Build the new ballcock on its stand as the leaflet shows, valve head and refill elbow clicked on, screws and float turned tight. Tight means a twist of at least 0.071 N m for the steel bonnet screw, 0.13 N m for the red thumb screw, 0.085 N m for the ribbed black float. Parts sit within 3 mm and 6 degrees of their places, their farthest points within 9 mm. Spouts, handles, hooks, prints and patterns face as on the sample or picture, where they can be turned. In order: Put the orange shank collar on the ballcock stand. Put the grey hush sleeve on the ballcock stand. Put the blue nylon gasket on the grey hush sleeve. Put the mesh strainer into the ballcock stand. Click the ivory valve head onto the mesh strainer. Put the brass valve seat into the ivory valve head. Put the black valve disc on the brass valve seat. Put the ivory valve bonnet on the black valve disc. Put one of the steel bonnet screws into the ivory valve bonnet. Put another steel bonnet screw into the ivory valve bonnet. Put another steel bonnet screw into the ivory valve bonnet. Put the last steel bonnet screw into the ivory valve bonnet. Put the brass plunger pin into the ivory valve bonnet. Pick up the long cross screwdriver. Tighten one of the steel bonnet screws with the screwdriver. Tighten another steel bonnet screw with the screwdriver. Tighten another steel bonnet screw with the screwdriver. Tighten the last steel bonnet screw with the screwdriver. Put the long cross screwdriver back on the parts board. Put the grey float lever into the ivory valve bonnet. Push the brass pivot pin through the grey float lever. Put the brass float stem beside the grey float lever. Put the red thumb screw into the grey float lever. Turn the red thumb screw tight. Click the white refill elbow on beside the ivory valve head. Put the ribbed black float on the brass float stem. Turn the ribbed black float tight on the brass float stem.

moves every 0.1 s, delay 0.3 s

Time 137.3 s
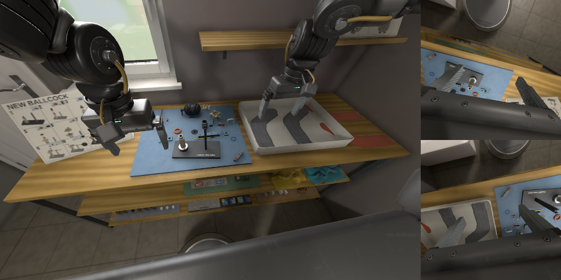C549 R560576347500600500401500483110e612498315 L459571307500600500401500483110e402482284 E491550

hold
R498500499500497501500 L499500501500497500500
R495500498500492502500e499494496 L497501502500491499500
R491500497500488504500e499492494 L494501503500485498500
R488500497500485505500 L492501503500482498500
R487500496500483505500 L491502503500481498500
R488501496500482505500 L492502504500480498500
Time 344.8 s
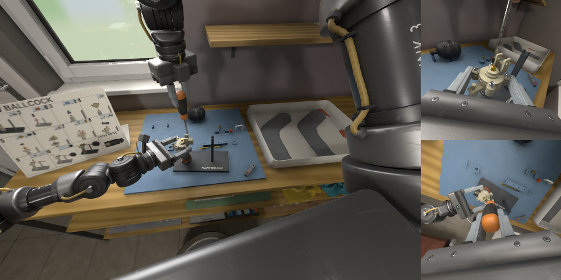C549 R480562346500600501586499551028e539488325 L477606342569522568570500429072e369588271 E484550

R500502500500554500500
R500502500500554500500
R500502501500554500500
R500502501500555500500
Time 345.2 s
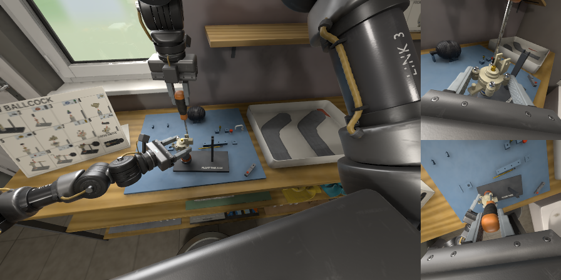C549 R480562345500600501599500487028e539491328 L477606342569522568570500429072e369588271 E484550

R500502500500555499500
R500502500500554499500
R500503500500554500500
R500503500500554500500
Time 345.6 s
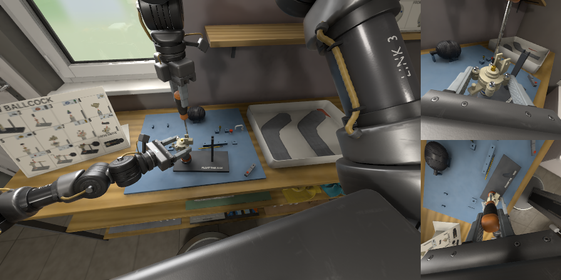C549 R480562346501600501562500422028e539493329 L477606342569522568570500429072e369588271 E484550

R500503500500554499500
R500502500500552499500
R500502500500537499500
R500502500500517500500
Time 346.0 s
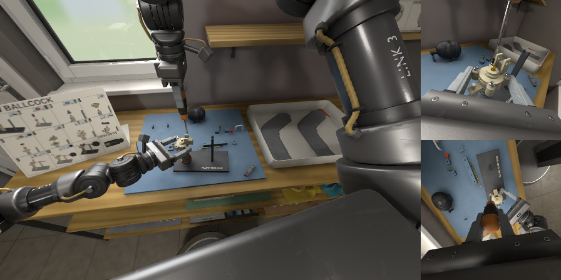C549 R480562346501600500491500400028e539493329 L477606342569522568570500429072e369588271 E484550

hold
hold
R500497500
R499495500500496499500e498493493
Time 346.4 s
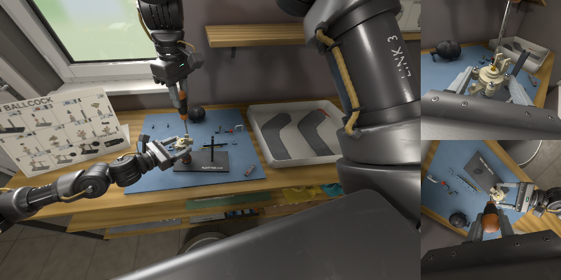C549 R480562346501600500450500413028e539493329 L477606342569522568570500429072e369588271 E484550

R499496500500477499500e498480482
R499498500500456500500e500479481
R501499500500445500500
R500500501499444500500
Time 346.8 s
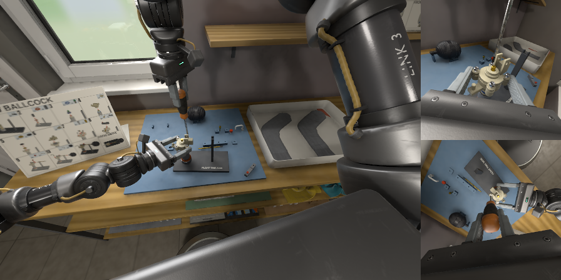C549 R480561345501600500455500411028e538492327 L477606342569522568570500429072e369588270 E484550

R500500501499443500500
R499500500499443500500e500488488
R500500500500442500500
R500499500500442500500
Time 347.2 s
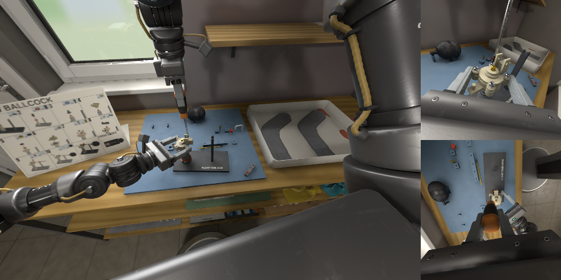C549 R480561346501600500529500404028e538485321 L477606342569522568570500429072e369588270 E484550

R500499501500442500500
R500500500500443500500
R500500500499443500500e498491487
R499500500499443500500
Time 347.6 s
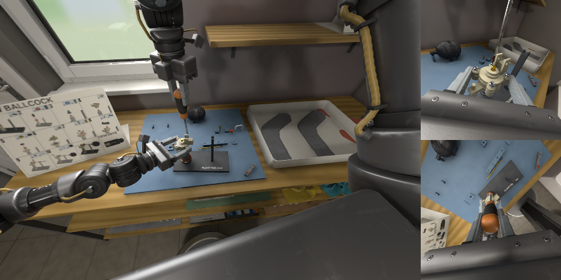C549 R480561346501600501590499457028e538481317 L477607342570522568570500429072e369589271 E484550

R499499500500443500500e499495492
R500499500500442500500
R500500501499442500500e501500501
R500500501499442500500e501502504
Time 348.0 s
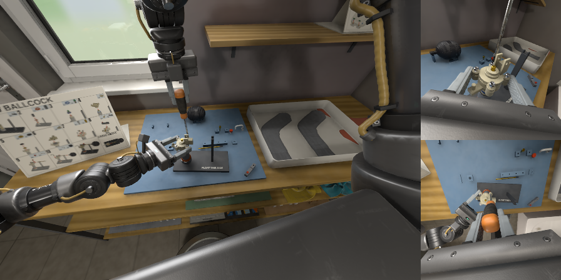C549 R480561345501600501593499536028e537477312 L477606342570522568570500429072e369588271 E484550

R500500501499442500500
R500500500500443500500e500499499
R500500499500443500500e500501502
R500500500499443500500e500501502
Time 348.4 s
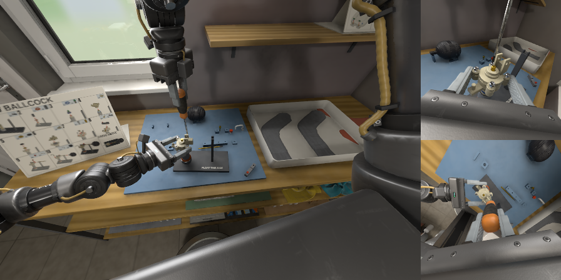C549 R480561346500600500537500593028e538477312 L477606342570522568570500429072e369588270 E484550

R500500501499443500500e499500500
R500500500499443500500e499500500
R500500499500443500500e499501500
R500500500500446500500e498500499
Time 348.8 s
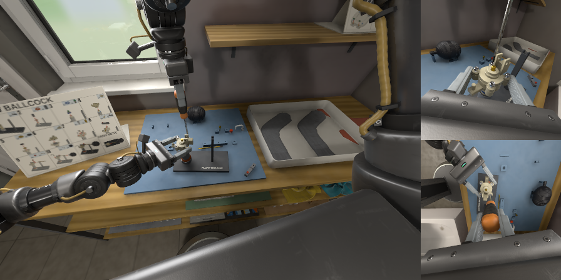C549 R480561346500600500448500586028e538476311 L477606342570522568570500429072e369589270 E484550

R500499500500465500500
hold
R500500500500498499500
hold
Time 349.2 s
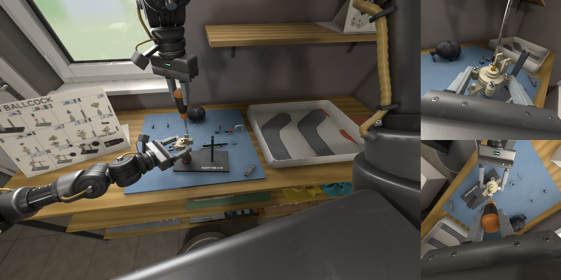C549 R480561346500600500406500535028e537476311 L477606342570522568570500429072e369588270 E484550

R499500501500500500500
hold
R500502500
R500503500500503500500
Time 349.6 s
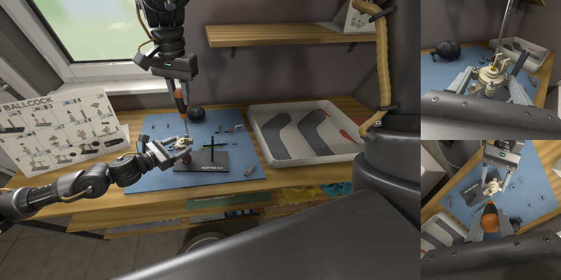C549 R480561346501600500405501530028e537476311 L477606342570522568570500429072e369588270 E484550

R500504500500508500500
R500504501500521500500
R500504501500538500500
R500502501500549500500
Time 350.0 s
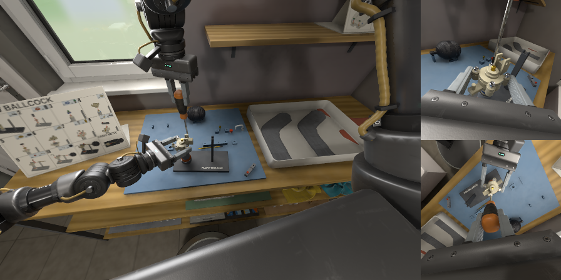C549 R480562346501600500406501533028e537476311 L477606342570522568570500429072e369588270 E484550

R500502500500553500500
R500502500501553500500
R500502500500554500500
R500502501500555500500
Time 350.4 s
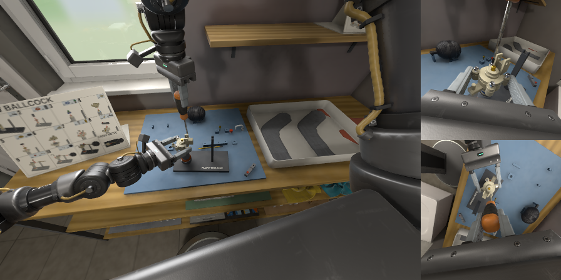C549 R480562346500600499436501577028e538479315 L477606342569522568570500429072e369588271 E484550

R500502501500554500500
R500502500500554500500
R500502500500554500500
R500502500500554500500
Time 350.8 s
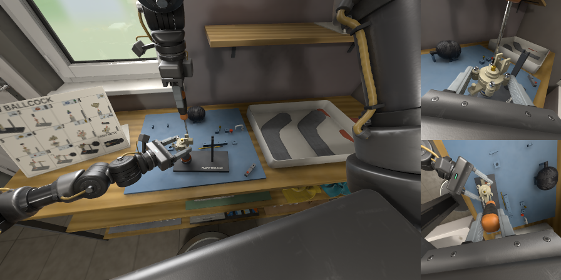C549 R480562346500600500507500600028e539482319 L477606342569522568570500429072e369588271 E484550

R500502500500554500500
R500502500500555500500
R500502500500554500500
R500502500500554500500
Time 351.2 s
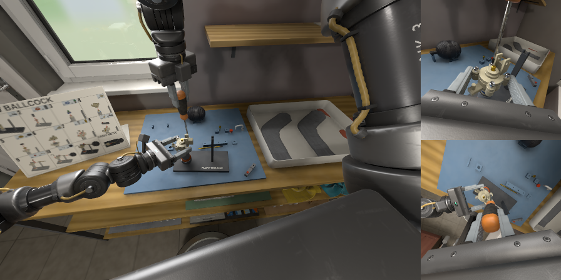C549 R480562346500600501574500567028e540487324 L477606342569522568570500429072e369588271 E484550

R499502500500554500500
R499502501500554500500
R500502501500554500500
R500502500500554500500
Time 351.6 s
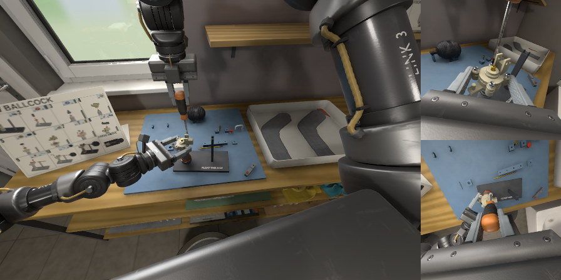C549 R480562346500600501600500497028e539491327 L477606342569522568570500429072e369588271 E484550

R500502500500554500500
R499502500500554500500
R499502500500553500500
R499502500500554500500
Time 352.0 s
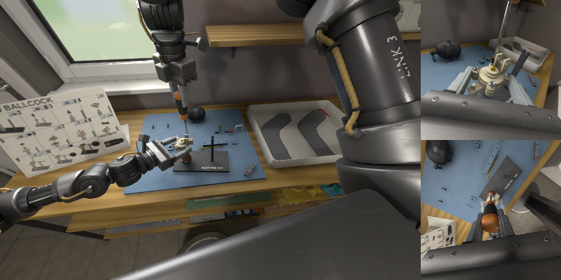C549 R480563346501600500562500422028e539493329 L477606342569522568570500429072e369588271 E484550

R499502500500554500500
R499502500500554500500
R500503500500546500500
R500503500500526500500
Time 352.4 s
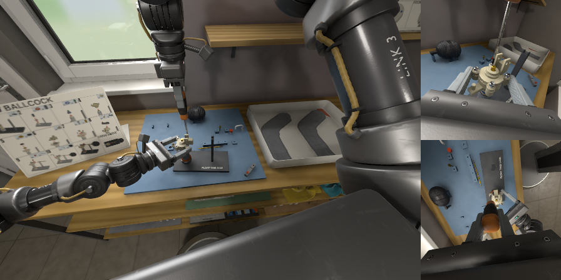C549 R480563346501600500500500400028e539493329 L477606342569522568570500429072e369588271 E484550

R500503501500509500500
hold
hold
R499498500
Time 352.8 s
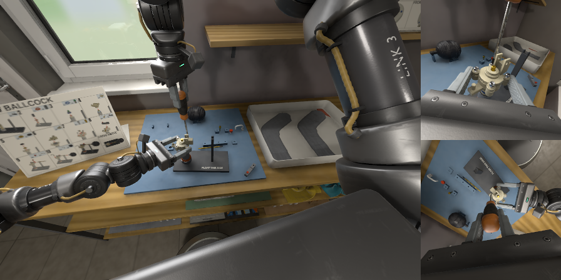C549 R480563346501600500451500413028e539493329 L477606342569522568570500429072e369588271 E484550

R499496500500496500500e499491493
R499496500500477500500e500480483
R500497500500456500500e500479482
R500498500500445500500
R500499501500444500500
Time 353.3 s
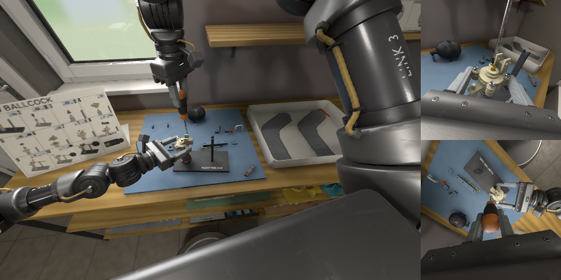C549 R480562346501600500452500412028e539492328 L477606342569522568570500429072e369588270 E484550

R500501501500443500500
R500500500500442500500e500489488
R500500499499442500500
R499499500500443500500
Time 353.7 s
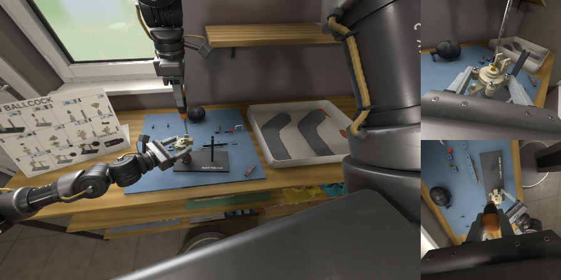C549 R480561346501600500519500402028e539485322 L477606342569522568570500429072e369588270 E484550

R499500501500443500500
R500500501500443500500e499489487
R500500500499442500500
R500499500499443500500
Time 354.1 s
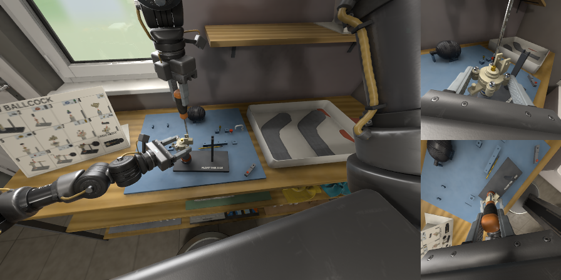C549 R480561346501600500585499448028e538481318 L477606342569522568570500429072e369588271 E484550

R500499500499443500500
R500500500500442501500e501497496
R500500500500442501500e502501502
R500500500499442500500
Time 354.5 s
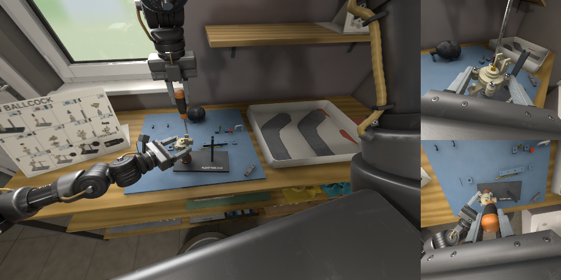C549 R480561346501600500597499526028e537478313 L477606342570522568570500429072e369589271 E484550

R500499501499443500500e499499499
R499500500500442500500e500500501
R500500500500443500500e501502503
R500500500499443500500e500501500
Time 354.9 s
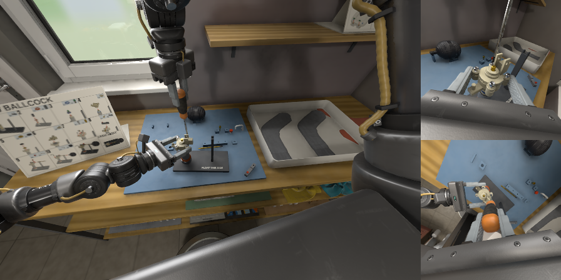C549 R480561346500600500547500588028e537476311 L477606342570522568570500429072e368588270 E484550

R500500500499442500500e499500499
R500500500500443500500e499500500
R500500500500442500500e500500501
R500500500499447500500
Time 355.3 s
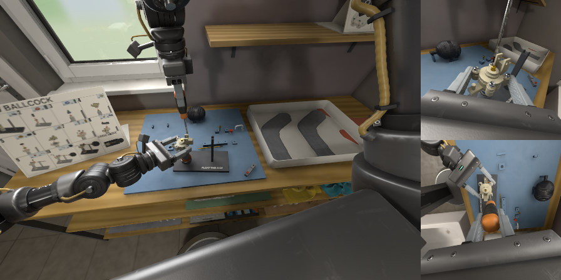C549 R480561346500600500467500594028e537477312 L477606342570522568570500429072e369588270 E484550

R500500500499466500500
R500499500500486500500
hold
hold
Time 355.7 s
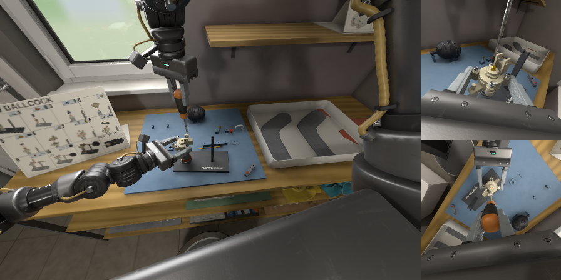C549 R480562346501600499409501542028e537477311 L477606342570522568570500429072e369589270 E484550

hold
R499501500
R499502500
R499503500500503500500
R500503500500508500500
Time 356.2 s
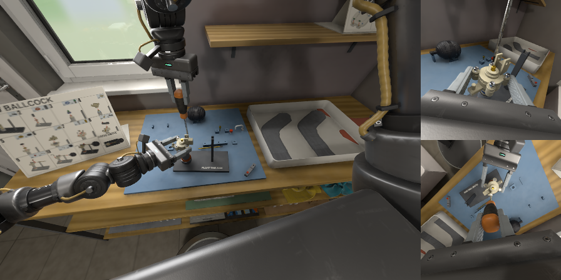C549 R480561346501600500405501530028e537476310 L477606342570522568570500429072e369589270 E484550

R500504500500521500500
R500504500500538500500
R500503501500549500500
R500503501500553500500
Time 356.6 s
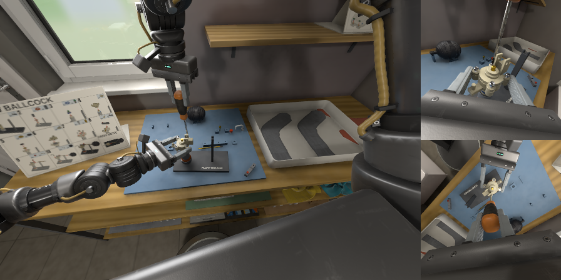C549 R480563346501600500407501538028e537477311 L477606342570522568570500429072e369589270 E484550

R500503501500554500500
R500502500501554500500
R500502500501554500500
R500502501500555500500
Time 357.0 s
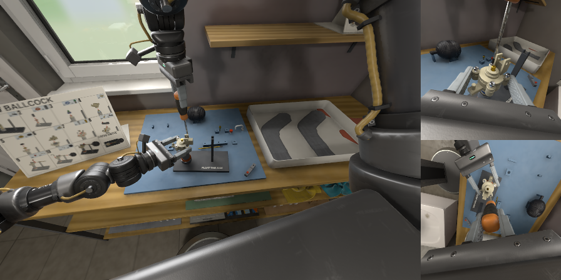C549 R480563346501600500461500592028e538480316 L477606342569522568570500429072e369588271 E484550

R500502501500555500500
R500502501500554500500
R500502500501554500500
R500502500501554500500
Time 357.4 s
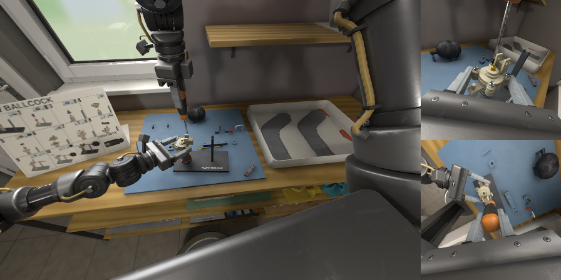C549 R480563346501600500535500594028e539484321 L477606342569522568570500429072e369588271 E484550

R500502500500554500500
R500502501500554501500
R500502501500554501500
R500501500500555500500
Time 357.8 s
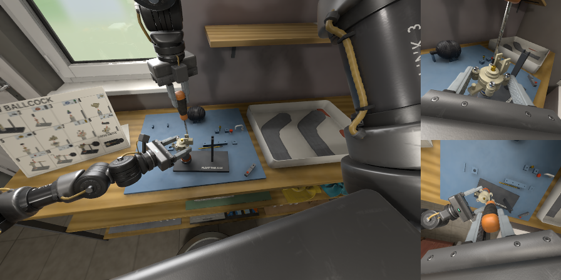C549 R480563346501600501586499551028e539487324 L477606342569522568570500429072e369588271 E484550

R500502500500554500500
R500502500500553500500
R500502500500554500500
R500502500500554500500
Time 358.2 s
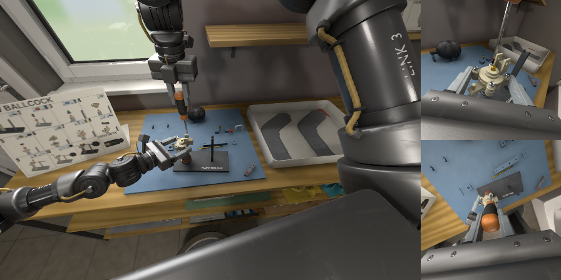C549 R480563346501600501595499468028e539492328 L477606342569522568570500429072e369588271 E484550

R499502500500554500500
R499502500500554500500
R499502500500554500500
R500502500500554500500
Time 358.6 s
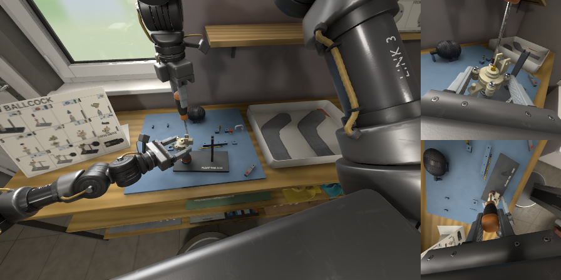C549 R480563346501600500554500416028e538493329 L477606342569522568570500429072e369588271 E484550

R500502501500554500500
R500502501500546500500
R500502500500527500500
hold
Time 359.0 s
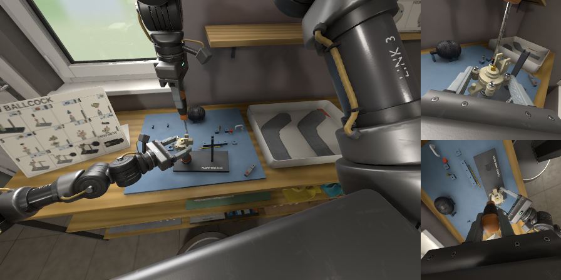C549 R480563346501600500481500402028e538493329 L477606342569522568570500429072e369588271 E484550

hold
hold
R499497500500500500500
R499495501500496500500e499492493
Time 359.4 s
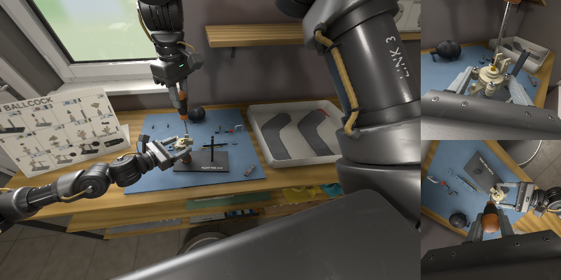C549 R480563346501600500450500413028e539493329 L477606342569522568570500429072e369588271 E484550

R499496501500477500500e500480483
R500498500500456500500e500479482
R501499499500445500500
R500500500499443500500
R500500501500443500500
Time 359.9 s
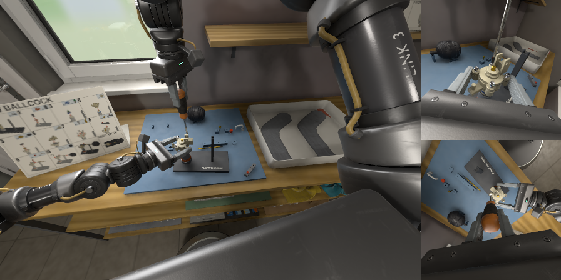C549 R480562346501600500461500408028e538489326 L477606342569522568570500429072e369588270 E484550

R499499501500443500500e499489488
R500500500500443500500
R500500500500442500500
R500500500500443500500e499490488
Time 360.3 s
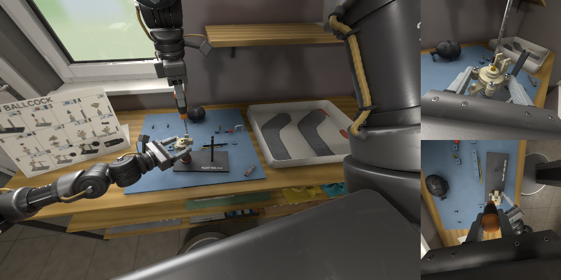C549 R480562346501600500539500408028e538484321 L477606342569522568570500429072e369588270 E484550

R500499500499443500500
R500499500499443500500
R499500501500443500500
R499500501500443500500
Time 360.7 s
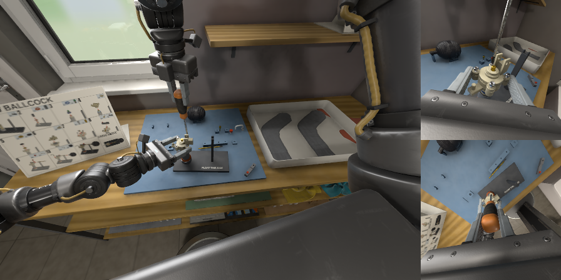C549 R480562346501600501597499476028e538479315 L477606342569522568570500429072e369588270 E484550

R500500500500443500500e499496495
R500499500499442500500e502499501
R500500500499443500500
R500500501499443500500e500500499
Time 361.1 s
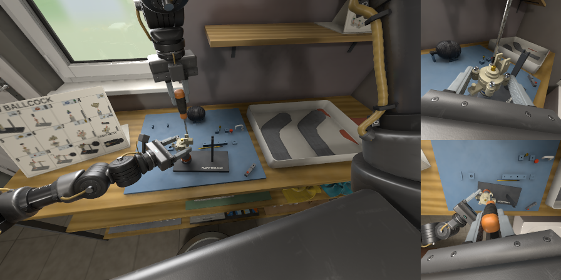C549 R480562346501600501589499545028e537477312 L477606342569522568570500429072e369588270 E484550

R500500500500443500500e501501501
R500500500500443500500e501502502
R500500500499442500500e500500500
R500500500499442500500e499500500
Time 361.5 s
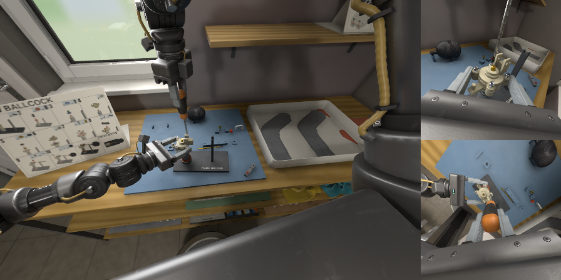C549 R480562346500600500528500596028e537476311 L477607342569522568570500429072e369589270 E484550

R500499500499443500500e500500500
R500500499500442500500e500501501
R500500500500446500500
R500500500500464500500
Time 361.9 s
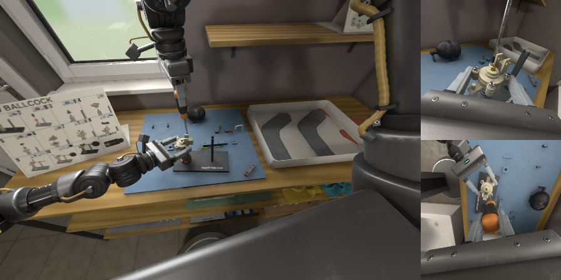C549 R480562346500600500440500580028e537477312 L477606342570522568570500429072e369589270 E484550

hold
hold
hold
hold
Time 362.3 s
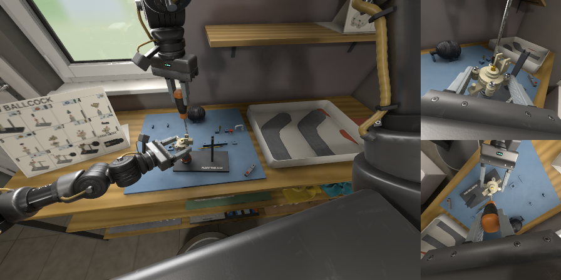C549 R480561346500600500405500532028e537476311 L477606342570522568570500429072e369588270 E484550

R499501500
R499502499500503500500
R500504499500508500500
R500504500500520500500
R500503501500537500500
